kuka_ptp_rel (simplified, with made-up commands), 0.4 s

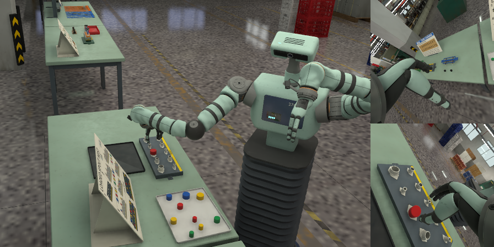R joints 64 23 102 82 -49 -134 152, 228 -597 113, 0 -1 -100, -93 37 0, 50, tips 12 8 105, 18 71 106, 3 70 105. L joints 119 59 -77 91 121 -103 92, 523 120 484, 0 0 -100, -100 0 0, 81, tips 13 10 103, 18 -89 104, 3 -90 105. Torso joints 298. Base. Camera 1697 282 1056, -81 -39 -44, -45 89 4

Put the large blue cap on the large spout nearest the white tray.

R: PTP_REL {A1 -6.16, A2 0.36, A3 -9.23, A4 4.59, A5 10.53, A6 1.37, A7 -5.76}
R: GRIP(49.4)
L: PTP_REL {A1 -0.02, A2 0.03, A3 -0.01, A4 0.11, A5 -0.02, A6 0.02, A7 0.06}
